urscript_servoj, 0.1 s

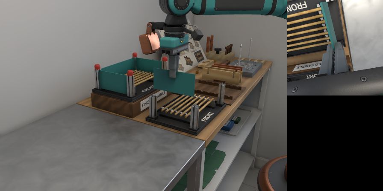R joints -61 13 75 0 91 49, 413 640 190, 0 0 -100, -21 98 0, 2. Base. Camera -117 1295 439, 67 -65 -36, -70 -71 -1
servoj([-1.0687, 0.2313, 1.3141, -0.0051, 1.5937, 0.8559])
rq_move(251)
set_base([0.000, 0.000, 0.0000])

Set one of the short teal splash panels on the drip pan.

servoj([-1.0769, 0.2308, 1.3362, -0.0034, 1.5726, 0.8827])
rq_move(254)
set_base([0.000, 0.000, 0.0002])
